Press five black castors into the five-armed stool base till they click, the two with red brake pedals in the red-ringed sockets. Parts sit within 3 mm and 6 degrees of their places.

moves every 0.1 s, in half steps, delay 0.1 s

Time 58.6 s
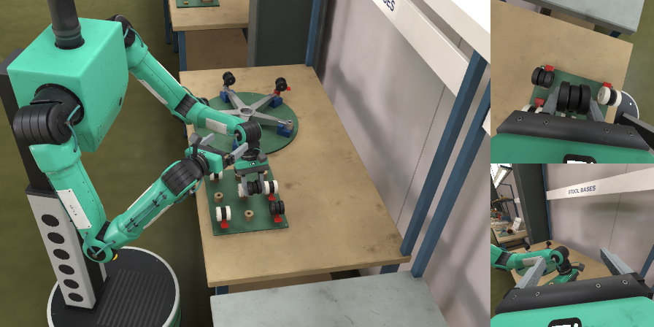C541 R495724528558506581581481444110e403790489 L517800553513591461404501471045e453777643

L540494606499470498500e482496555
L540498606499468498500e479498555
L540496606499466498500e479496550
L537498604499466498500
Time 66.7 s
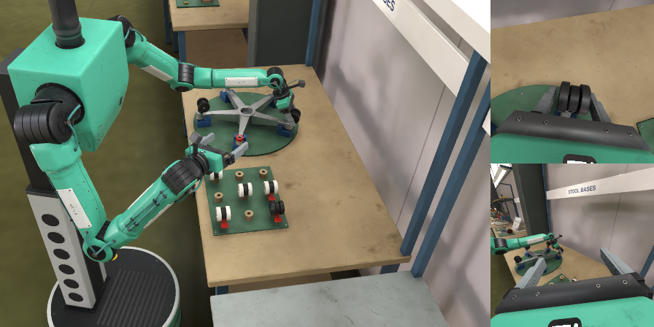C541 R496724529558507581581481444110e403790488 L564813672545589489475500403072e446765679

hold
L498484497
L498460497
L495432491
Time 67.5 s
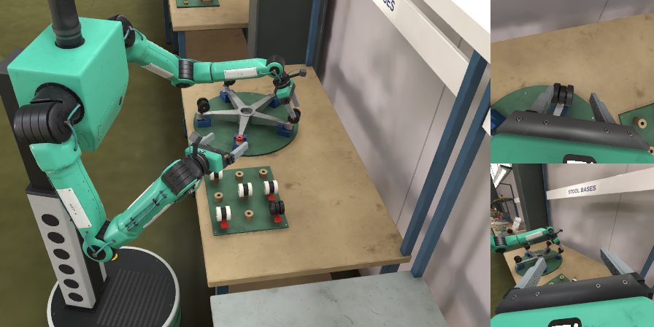C541 R496724529558507581581481444110e403790489 L562797665544589487472500404072e446763682

L478494390501526502500e506514475
L475500389500528500500e509514472
L475502389500532500500e510514471
L474504390500534500500e514512468
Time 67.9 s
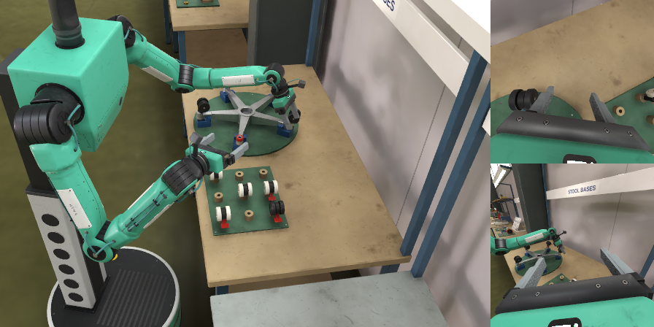C541 R496724529558507581581481444110e403790488 L557797642540589479453501412072e447766677

L475506392501534502500e515510467
L474508390501534502500e518510464
L476510393500534500500e519510461
L476510393500536500500e519508458
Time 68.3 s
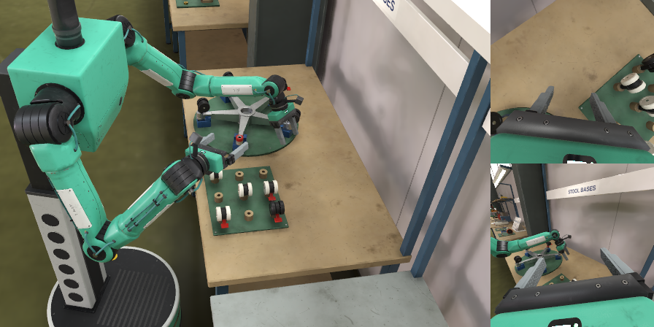C541 R496724529558507581581481444110e403790489 L552798619533590471432501426072e450768671

L475508396501534502500e523504456
L471510394501536502500e525504452
L471510394500534500500e524504451
L472510391500534500500e526504447
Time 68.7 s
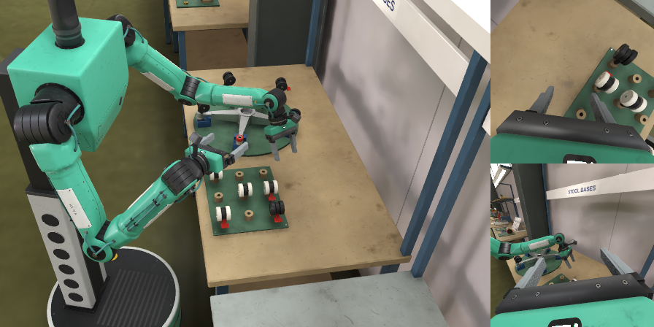C541 R496724529558507581581481444110e403790489 L547801596524590464416501446072e454770662

L473510393501532502500e529502443
L475510396501530502500e527500440
L474512394500530500500e525498436
L475516403500526500500e520498439
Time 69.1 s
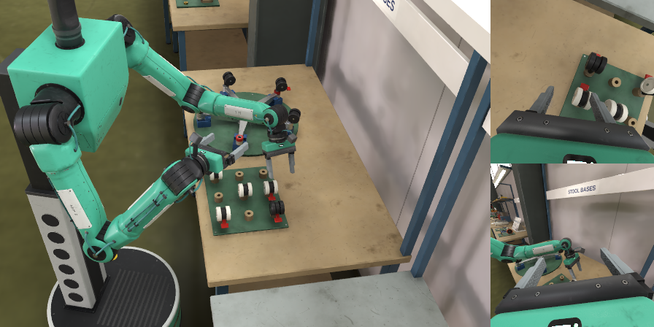C541 R496724529558507581581481444110e403790488 L541804574514591460405500467072e459771651

L476518414500522500500e517498443
L483516433500516500500e513498452
L487514452500510500500
L491510470500506500500
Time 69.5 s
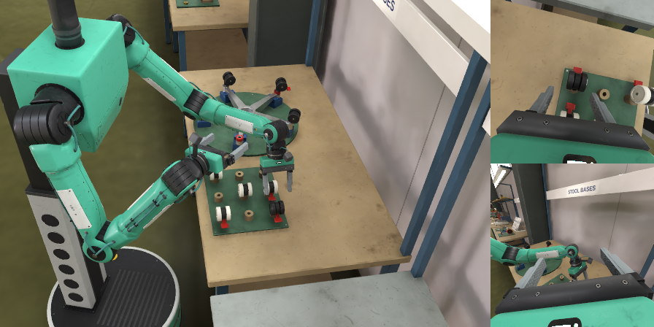C541 R496724528558506581581481444110e403790489 L537808557508591459402500482072e462770639

L494504483
L496500493
hold
hold
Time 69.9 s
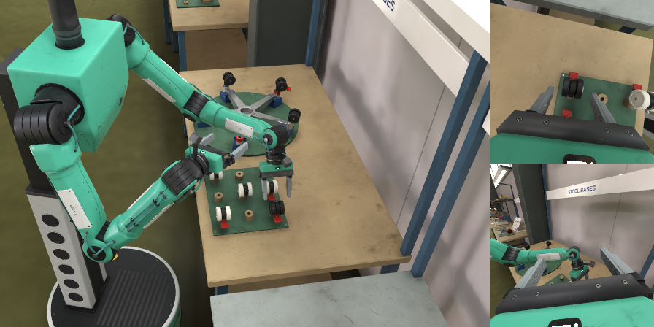C541 R496724528558506581581481444110e403790489 L536809553507591459401500483072e463770636

hold
hold
hold
L499500505
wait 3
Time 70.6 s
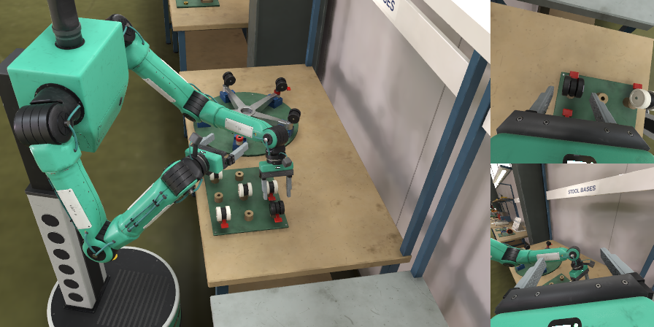C541 R496724528558506581581481444110e403790489 L536809554507591459401500483072e462770637

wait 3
L499516494
L499534487500502500500
L499550482
L499556482
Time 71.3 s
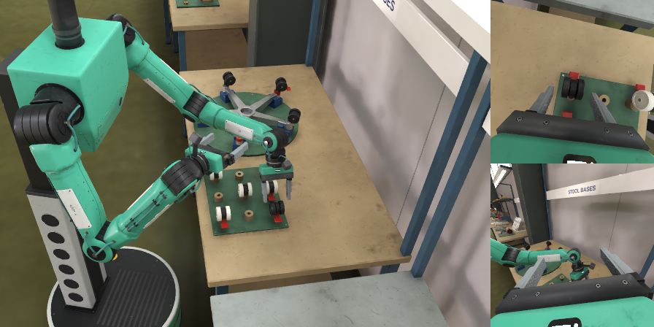C541 R496724529558507581581481444110e403790489 L537813552507591459401500484072e462771635

L499548487
L498532492
L498520497e495504484
L497512499
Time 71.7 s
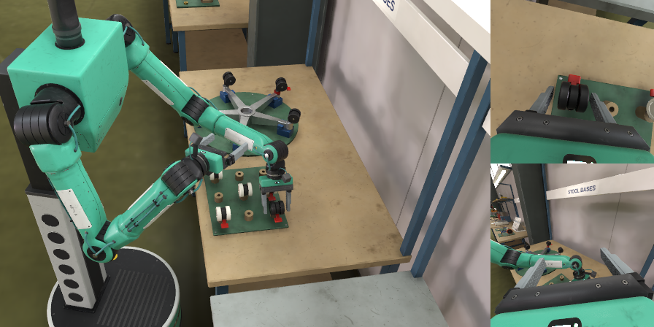C541 R496724528558506581581481444110e403790489 L537823549507591459401500484072e461772631

L497504499
hold
hold
L498498501500500500460
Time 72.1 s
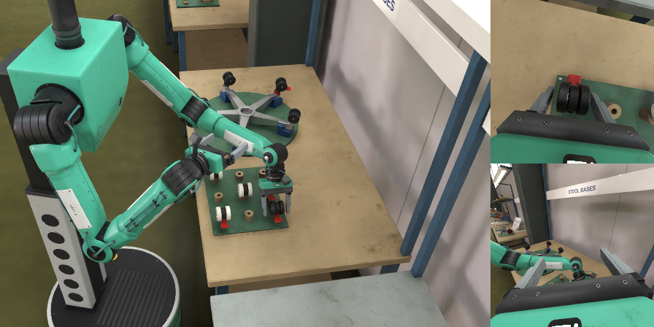C541 R496724528558506581581481444110e403790489 L537825549507591459401500484072e461772630

L498498501500500500460
L498498501500500500460
L498498501500500500479
hold
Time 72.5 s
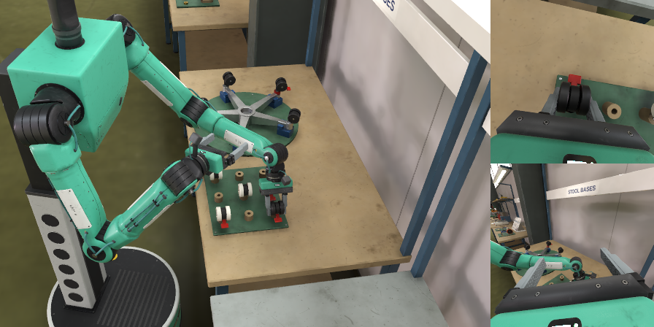C541 R496724528558506581581481444110e403790489 L537825549506591459401500484045e461772630

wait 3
L498482501
L499462498
L499438498499498498500
L497420502499494498500
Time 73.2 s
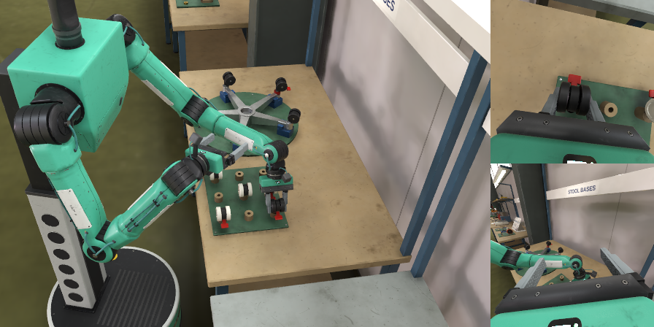C541 R496724528558506581581481444110e403790489 L537820549507591459401500484045e461772631

L488408514500486500500e501498521
L476406531498478501500e491506531
L458432555497474499500e469518554
L443462576499472498500e449526570
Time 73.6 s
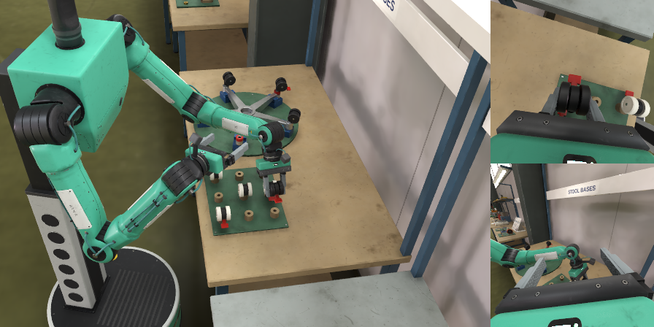C541 R496724528558506581581481444110e403790489 L534802553512590459404501472045e461772636

L436484587499470498500e433532575
L435496590497468499500e428530574
L435502590497466499500e421526571
L434502588500466500500e417520568
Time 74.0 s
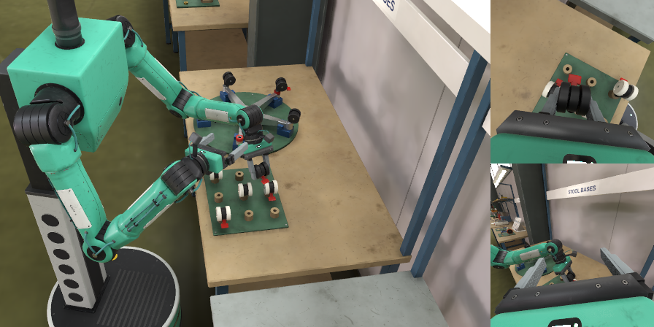C541 R495724529558506581581481444110e403790489 L521798571522589461413501451045e448778652

L434500588500466500500e417514564
L434502588499466498500
L435502590499466498500
L434502593499466498500
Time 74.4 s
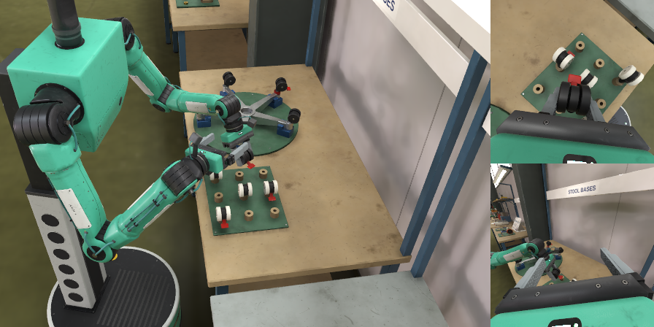C541 R496724529558506581581481444110e403790489 L507799590532589467428501431045e429781667

L442500593499470498500
L454502595499472498500e415484553
L478504592500476500500e435482544
L499506584500480500500
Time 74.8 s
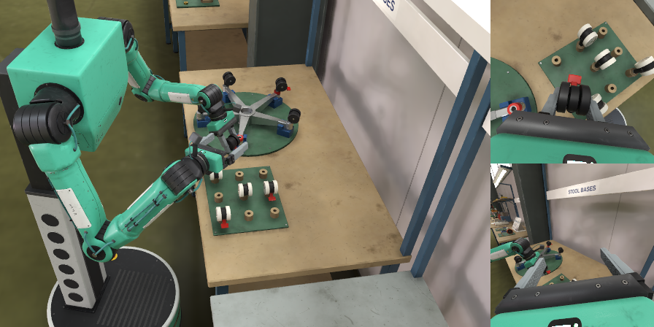C541 R496724529558507581581481444110e403790488 L497799611540588474445500417045e409779680

L512506563500486500500
L515504545500490500500
L511502526
L505500513500498500500
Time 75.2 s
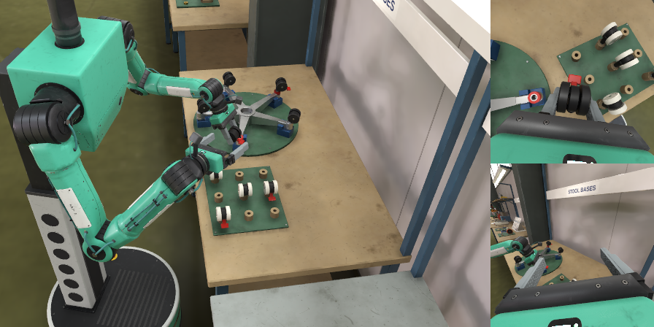C541 R496724529558507581581481444110e403790489 L500800623542588478453500412045e403775686

L500498504
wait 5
L496498498
hold
hold
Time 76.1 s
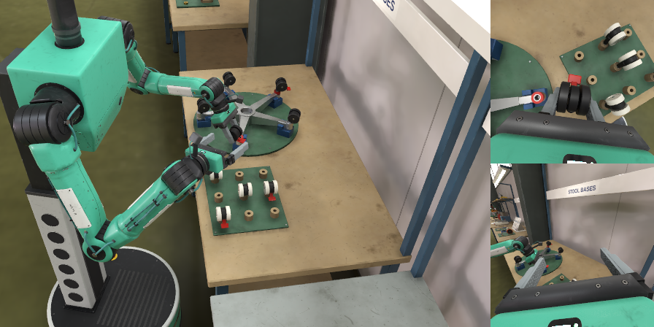C541 R496724529558507581581481444110e403790489 L500801624541588478453500412045e403775687

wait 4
L507496515
L515498533
L525500557
L531502570499498498500
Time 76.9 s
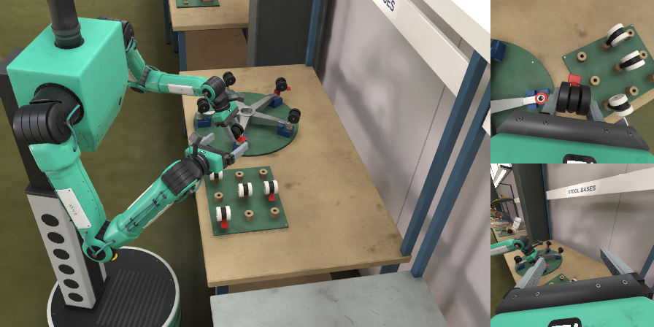C541 R496724529558507581581481444110e403790489 L502801628541588478453500412045e403774689

L529504569
L524510551e502490511
L513516529
L504520511
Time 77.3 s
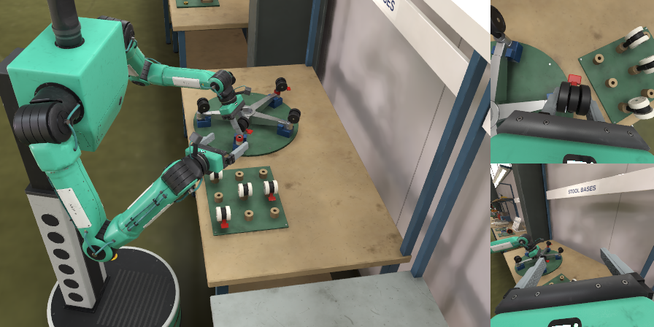C541 R496724529558507581581481444110e403790489 L508803641542588478454500411045e403769694

L499520503
L497518499
L497518499
L499518498
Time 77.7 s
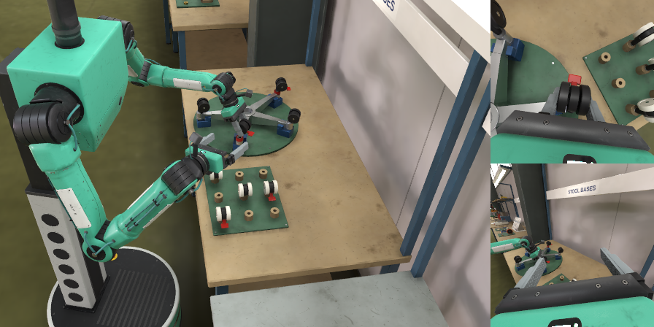C541 R496724529558507581581481444110e403790489 L509807643542588478454500411045e402770693

L499510498
hold
hold
L497506499
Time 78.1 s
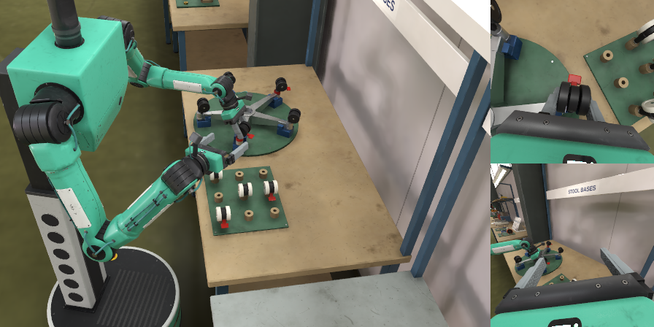C541 R496724529558507581581481444110e403790489 L509810643542588478454500411045e402770693

L497516499
L496522498
L496520498
L496522498
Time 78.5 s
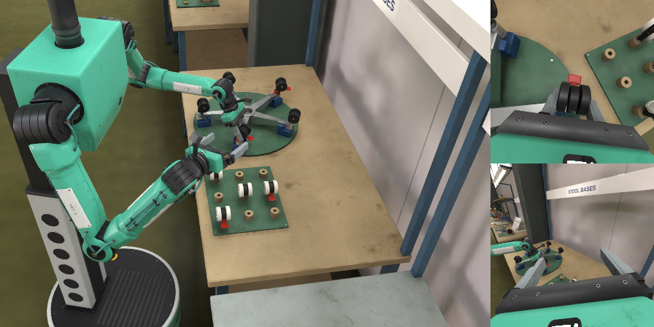C541 R496724529558507581581481444110e403790489 L509813643542588478454500411045e401771692

L496530498
L497532499
hold
hold
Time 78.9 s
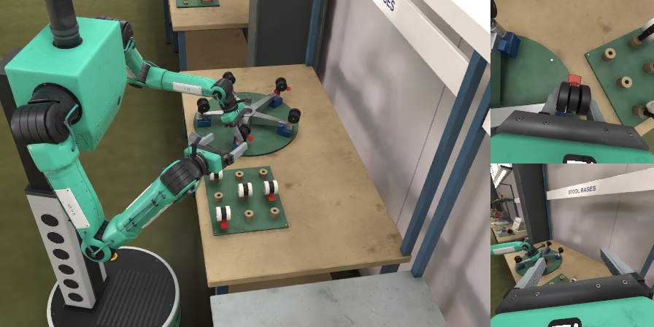C541 R495724528558506581581481444110e403790489 L509813643542588478454500411046e402771692

L496530498
L496528498
L496516498
L496504498
L498498497
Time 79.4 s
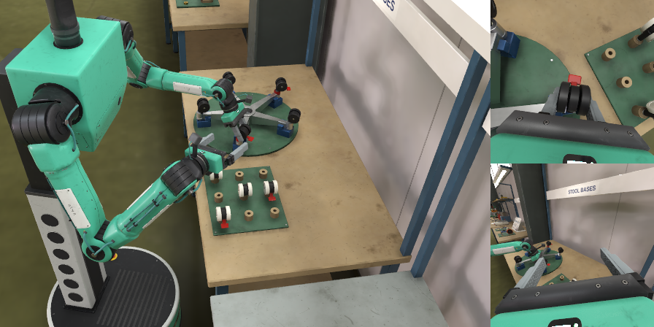C541 R496724529558506581581481444110e403790489 L509813643542588478454500411045e402771692

L498494497
hold
hold
hold
L496496498
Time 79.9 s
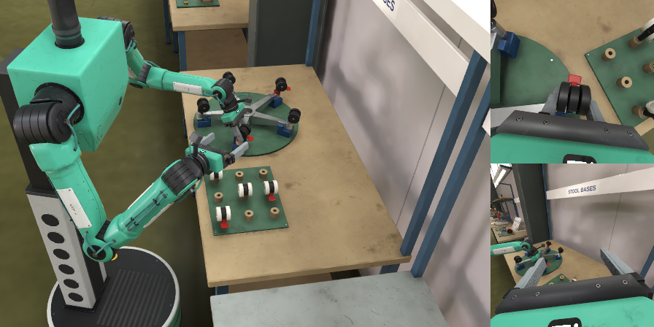C541 R496724529558507581581481444110e403790488 L509813643542588478454500411045e402771692

hold
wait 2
L498496497500500500527
hold
L497498499
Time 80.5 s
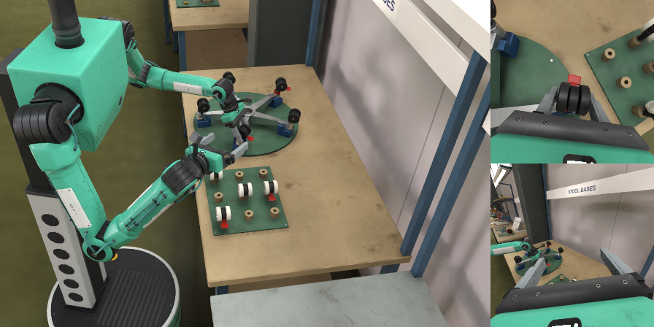C541 R496724529558507581581481444110e403790488 L509813643542588478454499411069e402771692

hold
hold
L497482499
L496460498
L495434499
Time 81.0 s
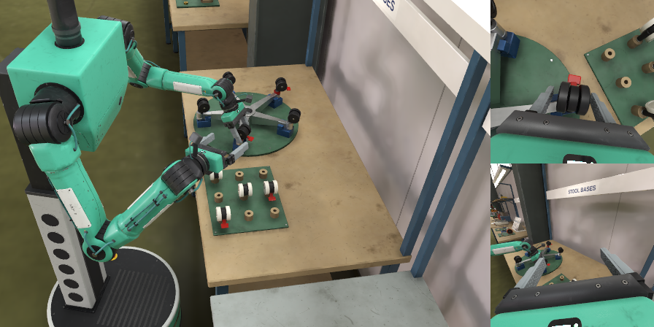C541 R496724529558507581581481444110e403790489 L509812643542588478454499411072e402771692

L491416501
L477408509
L462412518e487470533
L452426522e474470530
